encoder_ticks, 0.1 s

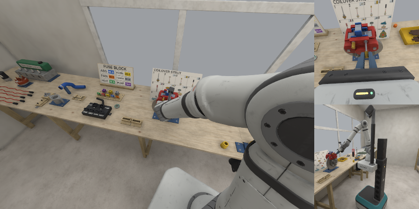R joints -59 10 133 -97 30 -52, 409 357 275, 73 22 -65, 29 -96 0, 11. Torso joints 515. Base. Head 31 48. Camera -10 190 765, 58 34 -74, 51 -86 0
1382,2162,3559,950,2394,1451,11,515,0,0,2048,2397,2590

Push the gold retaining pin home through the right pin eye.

1408,2187,3525,935,2381,1443,0,515,0,0,2048,2397,2590
